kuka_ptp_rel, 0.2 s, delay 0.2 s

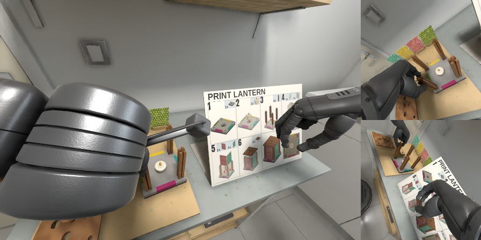R joints 134 85 -71 118 120 -93 0, 355 -318 207, 0 0 -100, 71 71 0, 14, tips 15 32 125, 24 61 126, 6 61 125, -10 40 66, -22 39 60. L joints 149 22 -97 127 95 -89 116, 392 33 135, 2 -3 -100, -97 -23 -2, 3, tips 17 -35 124, 16 -61 125, 7 -45 63, -10 -43 56, -22 -41 51. Torso joints 131. Base. Head -10 21. Camera 212 -19 398, 80 -17 -58, -18 -98 4

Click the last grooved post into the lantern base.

R: GRIP(13.7)
L: GRIP(0.0)
L: SET_thumb({thumb_x -1.4, thumb_y -0.1, thumb_z -0.1})
